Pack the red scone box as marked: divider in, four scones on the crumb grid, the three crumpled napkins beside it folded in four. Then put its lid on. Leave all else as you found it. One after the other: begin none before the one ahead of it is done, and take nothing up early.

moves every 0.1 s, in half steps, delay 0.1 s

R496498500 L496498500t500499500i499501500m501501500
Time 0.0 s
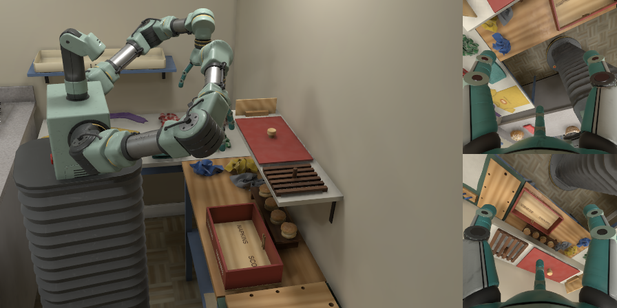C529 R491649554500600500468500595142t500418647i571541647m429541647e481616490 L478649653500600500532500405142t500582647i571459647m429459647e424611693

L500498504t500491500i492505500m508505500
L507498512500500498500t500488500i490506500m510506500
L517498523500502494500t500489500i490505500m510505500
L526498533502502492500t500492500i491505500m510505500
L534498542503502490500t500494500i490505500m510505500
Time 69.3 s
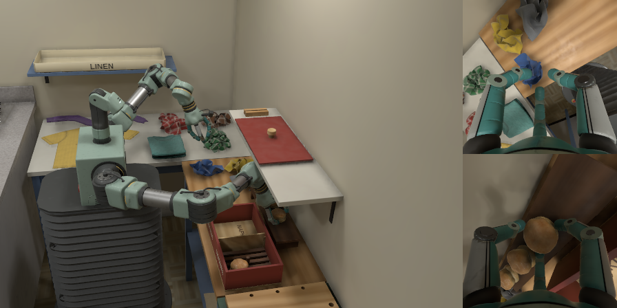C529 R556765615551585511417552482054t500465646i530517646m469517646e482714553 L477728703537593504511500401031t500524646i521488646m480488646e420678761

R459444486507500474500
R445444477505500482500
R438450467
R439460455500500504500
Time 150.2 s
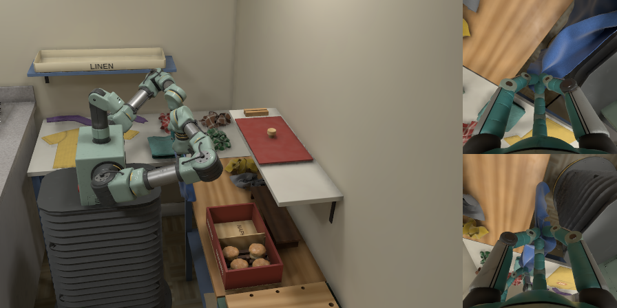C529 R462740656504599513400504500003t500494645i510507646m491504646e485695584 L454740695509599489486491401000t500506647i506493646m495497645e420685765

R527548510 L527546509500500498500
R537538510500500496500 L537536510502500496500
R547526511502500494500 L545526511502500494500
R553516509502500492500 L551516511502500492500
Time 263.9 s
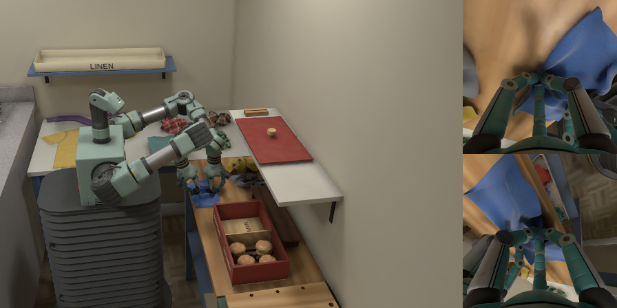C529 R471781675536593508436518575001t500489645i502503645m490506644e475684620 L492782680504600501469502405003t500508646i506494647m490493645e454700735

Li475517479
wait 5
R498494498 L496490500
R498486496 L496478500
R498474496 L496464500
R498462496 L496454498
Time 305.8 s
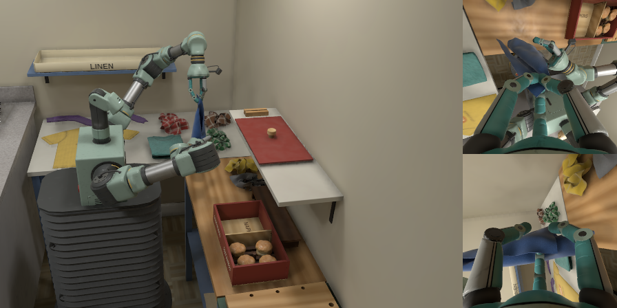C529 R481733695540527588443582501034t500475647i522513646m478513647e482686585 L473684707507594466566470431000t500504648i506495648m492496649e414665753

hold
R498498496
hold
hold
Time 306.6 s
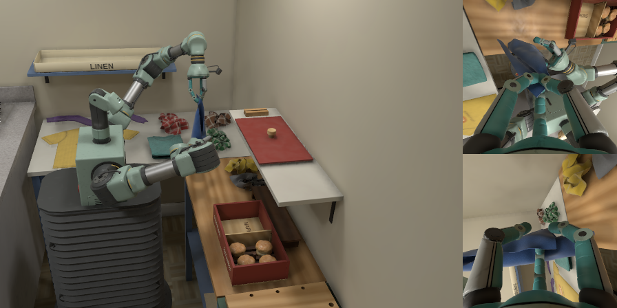C529 R481733695540527588443582501034t500475647i522513646m478513647e482686585 L473684707507594466566470431000t500504648i506495648m492496649e414665753

hold
hold
hold
hold
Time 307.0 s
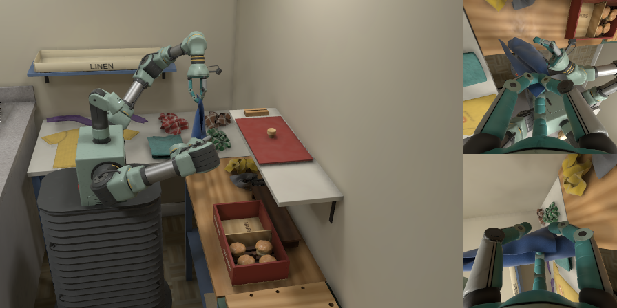C529 R481733695540527588443582501034t500475647i522513646m478513647e482686585 L473684707507594466566470431000t500504648i506495648m492496649e414665753

hold
hold
hold
hold
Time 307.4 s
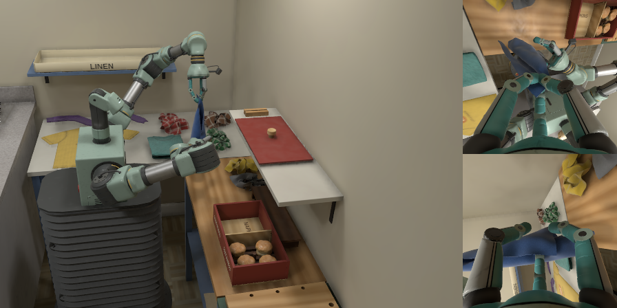C529 R481733695540527588443582501034t500475647i522513646m478513647e482686585 L473684707507594466566470431000t500504648i506495648m492496649e414665753

hold
hold
hold
hold
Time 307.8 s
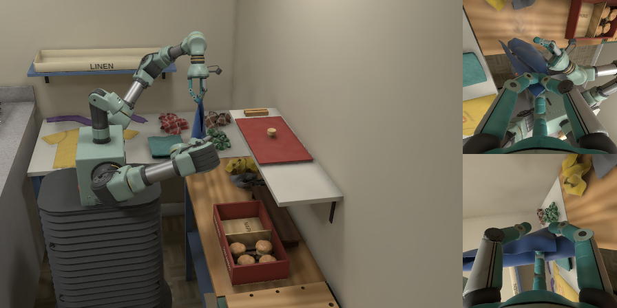C529 R481733695540527588443582501034t500475647i522513646m478513647e482686585 L473684707507594466566470431000t500503648i506495648m492496649e414665753

hold
hold
hold
hold
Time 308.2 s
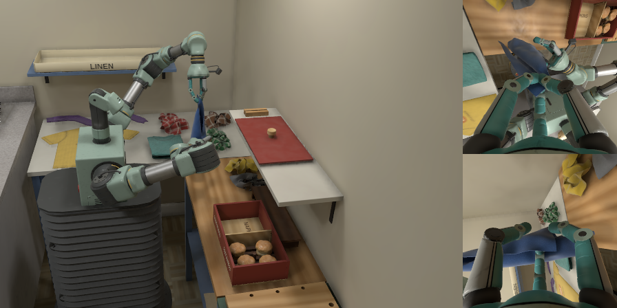C529 R481733695540527588443582501034t500475647i522513646m478513647e482686585 L473684707507594466566470431000t500503648i506495648m492496649e414665753

hold
hold
hold
hold
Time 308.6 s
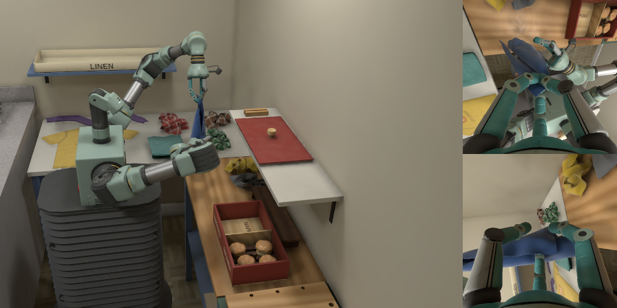C529 R481733695540527588443582501034t500475647i522513646m478513647e482686585 L473684707507594466566470431000t500503648i506495648m492496649e414665753

hold
hold
hold
hold
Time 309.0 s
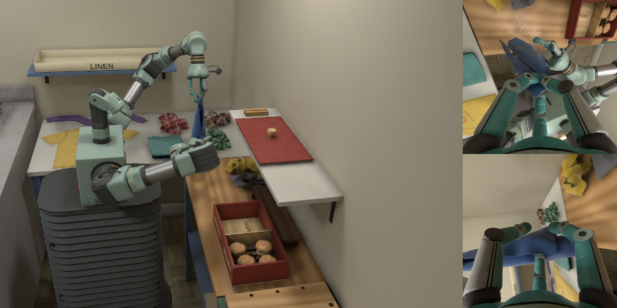C529 R481733695540527588443582501034t500475647i522513646m478513647e482686585 L473684707507594466566470431000t500503648i506495648m492496649e414665753

hold
Rt500505500i496498500m505497500
hold
Rt500505500i496498500m505497500
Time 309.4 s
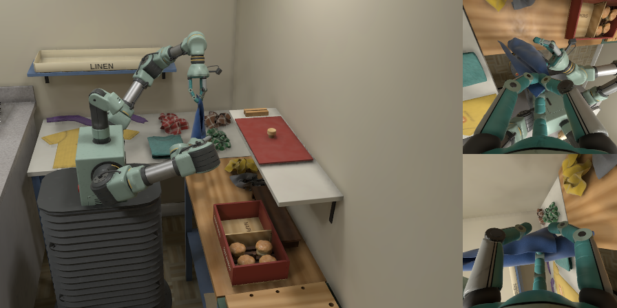C529 R481733695540527588443582501030t500477647i520512646m480512647e482686585 L473684707507594466566470431000t500503648i506495648m492496649e414665753

Rt500505500i496497500m505497499
Rt500505500i496497500m505497499
Rt500505500i496497500m505497500
Rt500505500i496498500m504498500
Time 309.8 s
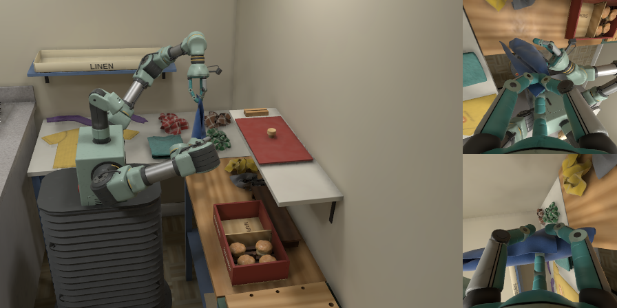C529 R481733695540527588443582501016t500484647i515508647m486508646e482686585 L473684707507594466566470431000t500503648i506495648m492496649e414665753

Rt500505500i496498500m504498500
Rt500505500i496498500m505497500
Rt500505500i496498500
Rt500505500i495497500m505497500
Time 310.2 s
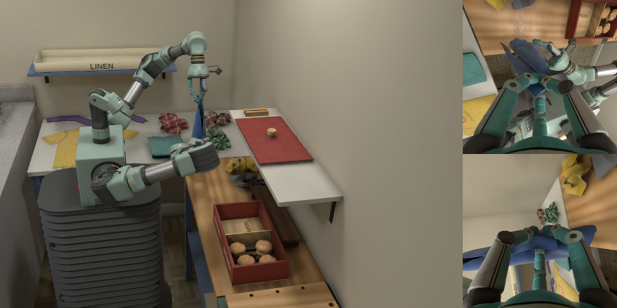C529 R481733695540527588443582501005t500490647i511506647m491505647e482686585 L473684707507594466566470431000t500503648i506495648m492496649e414665753

Rt500505500i495497500m505497500
Rt500506500i495497500m506497499
Rt500506499i494497499m507495498
Rt500507499i493497499m504497498
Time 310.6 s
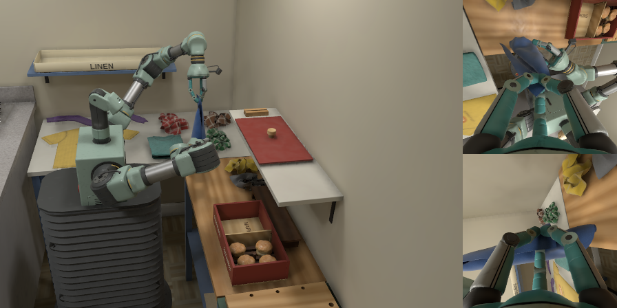C529 R481733695540527588443582501001t500493648i508504648m491506649e482686585 L473684707507594466566470431000t500503648i506495648m492496649e414665753

Rt500503498i492496498
Rt500508496i491496495m511493494
Rt500516491i481490487m523486486
Rt500524485i473485477m531482476
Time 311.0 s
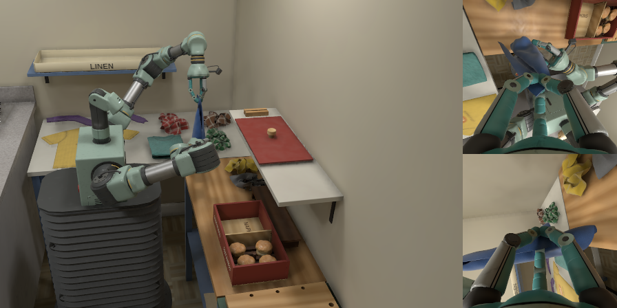C529 R481733695540527588443582501000t500494648i506503648m491506649e482686585 L473684707507594466566470431000t500503648i506495648m492496649e414665753

Rt500526483i470484475m533480473
hold
Rm532481474
hold
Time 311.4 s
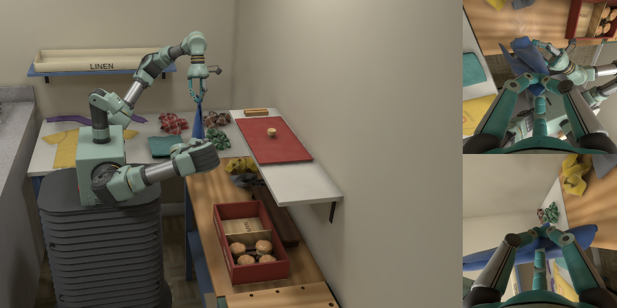C529 R481733695540527588443582501000t500495648i506503648m492505649e482686585 L473684707507594466566470431000t500503648i506495648m492496649e414665753

hold
hold
hold
hold
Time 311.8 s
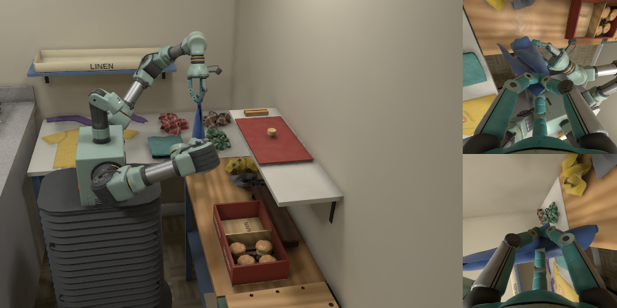C529 R481733695540527588443582501000t500495648i506503648m492506649e482686585 L473684707507594466566470431000t500503648i506495648m492496649e414665753

hold
hold
hold
hold
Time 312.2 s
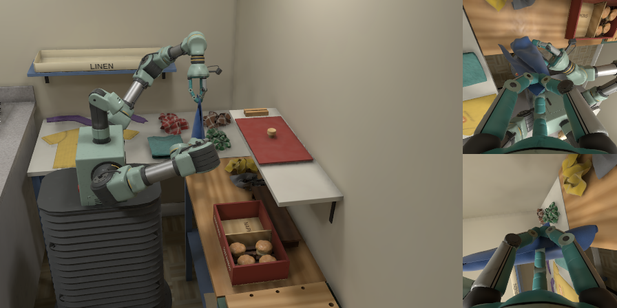C529 R481733695540527588443582501000t500495648i506503648m492506649e482686585 L473684707507594466566470431000t500503648i506495648m492496649e414665753

hold
hold
hold
hold
